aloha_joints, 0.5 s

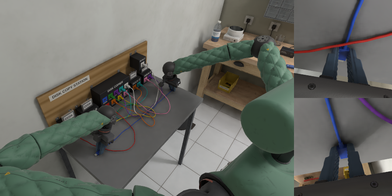R joints 106 40 -123 98 -98 77 -52, 836 -285 15, 12 -32 -94, 93 36 0, 16. L joints 104 56 -119 123 -95 91 -3, 606 326 15, -12 32 -94, -93 -36 0, 16. Torso joints 587. Camera -11 442 875, 64 -40 -65, -50 -86 3
[1.817, 0.977, -2.080, 2.151, -1.650, 1.592, -0.054, 0.14, 1.844, 0.692, -2.147, 1.711, -1.709, 1.350, -0.915, 0.14, 0.587]

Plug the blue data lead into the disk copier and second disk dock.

[1.865, 0.967, -2.055, 2.129, -1.661, 1.615, -0.285, 0.00, 1.929, 0.716, -2.120, 1.756, -1.695, 1.350, -1.143, 0.00, 0.590]
